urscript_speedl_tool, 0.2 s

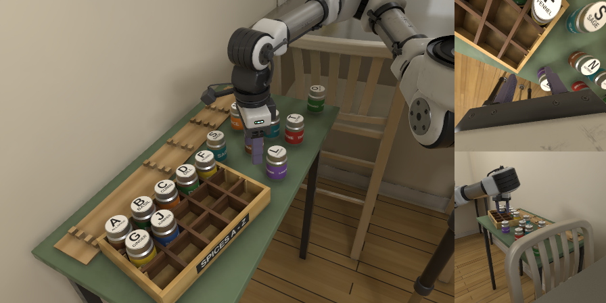R 26 456 578, 0 100 1, -18 -1 98, 58. Base. Camera 585, -4 62 78, 100 7 0

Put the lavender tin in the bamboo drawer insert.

speedl(in_tool([-0.170, 0.090, 0.019, -0.01, 0.03, -0.07]), a=5)
rq_move(120)
set_base([0.000, 0.000, 0.00])
